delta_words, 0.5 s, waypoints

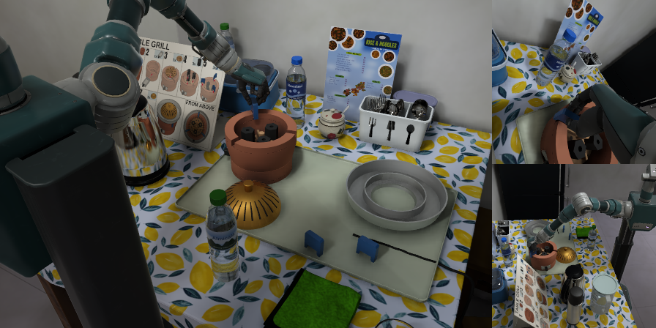R -4 657 1188, 3 100 1, 99 -3 16, 9, tips 16 34 124, 24 58 126, 7 58 125, -10 43 56, -22 42 51. Base. Camera 845, -3 60 80, 100 4 0

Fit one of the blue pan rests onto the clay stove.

R right 1 down 21 near 1 tipaway 0 close 9t500502500i499499500m500499500r500500500l500500500 B500500500
